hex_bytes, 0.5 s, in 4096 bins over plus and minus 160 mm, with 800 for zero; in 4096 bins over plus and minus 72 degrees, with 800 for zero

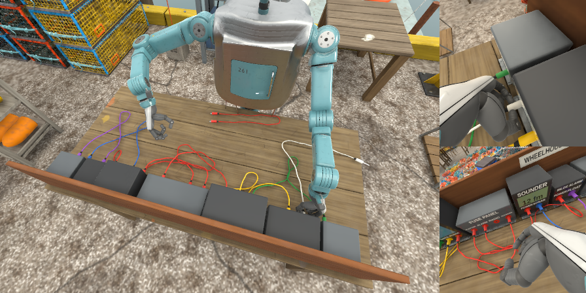R -231 690 489, 80 56 -21, -56 56 -61, 15, tips 17 26 106, 17 68 107, 7 44 74. L 301 816 166, -57 78 -24, -82 -55 16, 5, tips 13 -33 105, 19 -61 108, 6 -46 62. Base. Camera 1672, -2 86 51, 100 3 0

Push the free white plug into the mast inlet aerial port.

800800800800800800D9180080080080080080080080080076183C5D683B82F7CCD8682284B80D7EA7A480680081387D7FC800801
